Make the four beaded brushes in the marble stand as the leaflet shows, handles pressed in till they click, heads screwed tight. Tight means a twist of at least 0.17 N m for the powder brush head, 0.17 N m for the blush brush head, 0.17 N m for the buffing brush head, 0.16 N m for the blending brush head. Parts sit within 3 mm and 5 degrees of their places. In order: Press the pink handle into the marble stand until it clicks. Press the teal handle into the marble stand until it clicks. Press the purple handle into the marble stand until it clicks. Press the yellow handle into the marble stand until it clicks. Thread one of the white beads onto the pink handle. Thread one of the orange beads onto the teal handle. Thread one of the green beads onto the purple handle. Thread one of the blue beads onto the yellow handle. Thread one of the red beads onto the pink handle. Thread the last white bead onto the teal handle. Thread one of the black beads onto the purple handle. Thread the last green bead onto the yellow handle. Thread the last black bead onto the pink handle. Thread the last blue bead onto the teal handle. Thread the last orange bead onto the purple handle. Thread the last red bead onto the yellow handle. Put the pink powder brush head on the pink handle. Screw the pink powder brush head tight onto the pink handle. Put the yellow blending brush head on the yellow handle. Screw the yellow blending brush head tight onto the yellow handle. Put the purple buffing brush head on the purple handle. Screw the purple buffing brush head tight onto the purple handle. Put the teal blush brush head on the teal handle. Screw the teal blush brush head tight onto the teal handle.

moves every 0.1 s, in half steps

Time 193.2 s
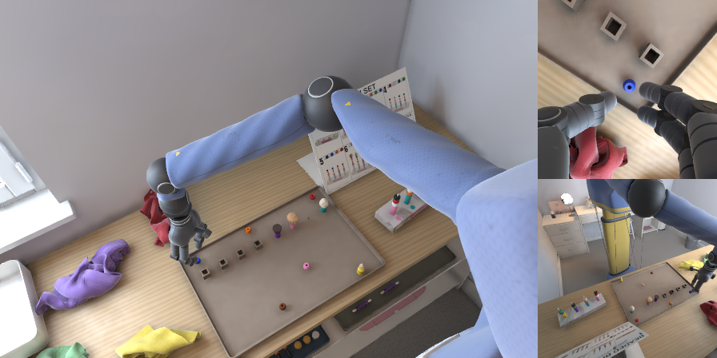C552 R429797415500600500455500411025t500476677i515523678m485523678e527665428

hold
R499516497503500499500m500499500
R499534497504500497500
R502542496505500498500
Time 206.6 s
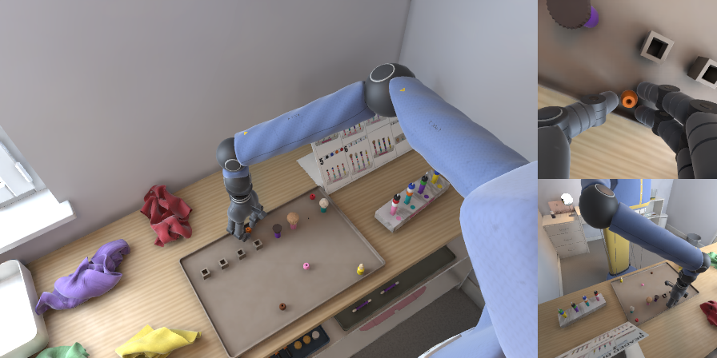C552 R468809442502600503438503422019t500478677i515520678m485520678e562671443

Rt500505500m500495500
Rt500505500i500496500m500495500
Rt500501500i500499500m500495500
Ri500501500m500495500
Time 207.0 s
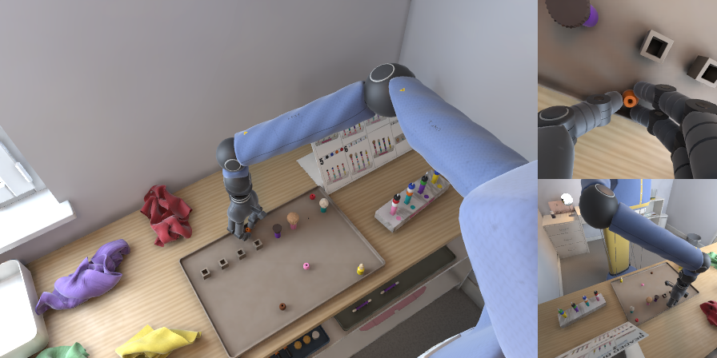C552 R468809442501600503437503422010t500483677i515516678m485514678e562671443

Rt500499500m500495500
Rm500494500
hold
Rt500504499i500498500m500498499
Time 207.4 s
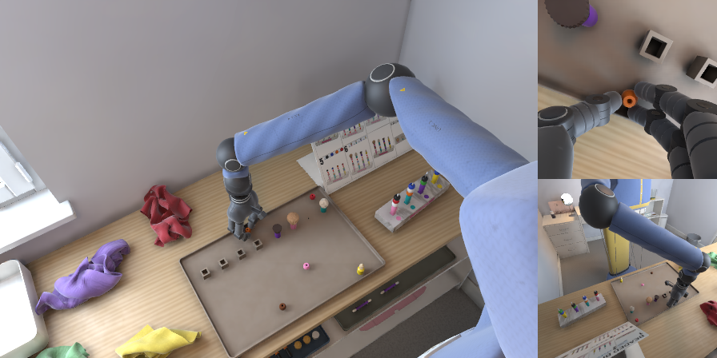C552 R468809441501600503438503422010t500482677i515517678m485511679e562670443

Rt500506498i500497499m500497498
hold
R503498499i500497499m500496498
R503476499e496484503
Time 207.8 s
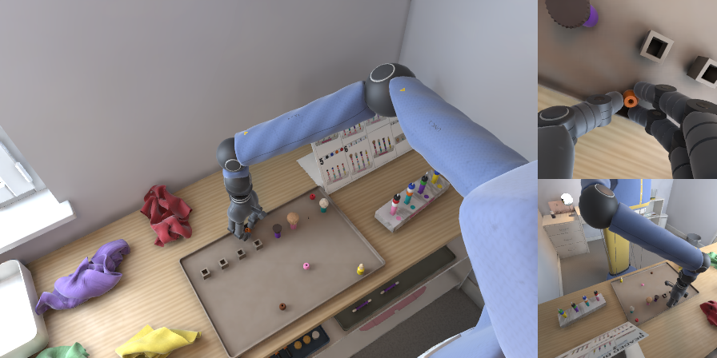C552 R468809442501600503438503422008t500484676i515517678m485512678e562671443

R503454499m500495498
R501442498i500496499m500496499
R501452494t500503499i500497499m500497499
R499470497
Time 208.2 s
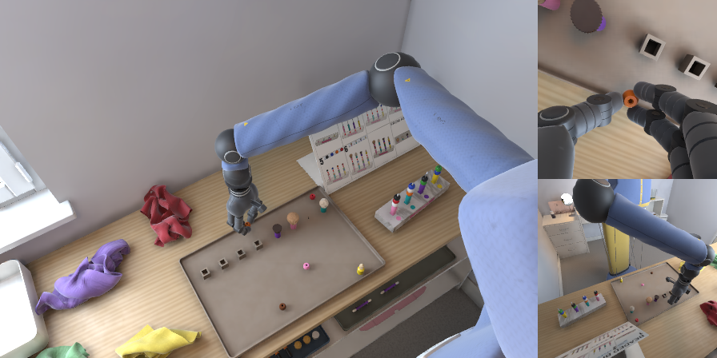C552 R469799442501600503438503422007t500484676i515516678m485511678e564664445

hold
hold
hold
R518478500500496500500
